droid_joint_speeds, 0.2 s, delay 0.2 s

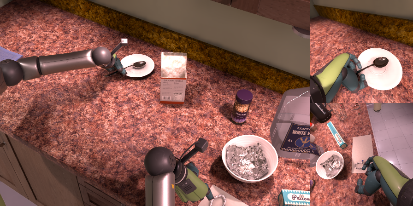R joints 71 48 -58 109 51 -100 155, 610 -234 160, 60 44 -67, 8 -87 -49, 18, tips 17 24 106, 17 71 108, 6 44 75, -10 41 66, -21 39 60. L joints 66 45 -65 69 35 -74 117, 730 429 16, 47 -19 -86, -17 -98 13, 10, tips 18 -29 106, 19 -62 107, 7 -44 64, -10 -42 58, -22 -41 52. Camera 199 -604 1023, 39 57 -72, 84 -55 1

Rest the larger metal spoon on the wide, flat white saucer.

[0.00, 0.00, 0.00, 0.00, 0.00, 0.00, 0.00, 0.81, 0.000, 0.000, 0.000, 0.000, 0.000, 0.000, 0.000, 0.000, 0.000, 0.000, 0.000, 0.000, 0.000, 0.000, 0.000, 0.00, 0.00, 0.00, 0.00, 0.00, 0.00, 0.00, 0.76, 0.000, 0.000, 0.000, -0.005, -0.002, 0.000, -0.003, 0.001, 0.007, 0.000, -0.005, -0.001, 0.000, 0.000, 0.000]
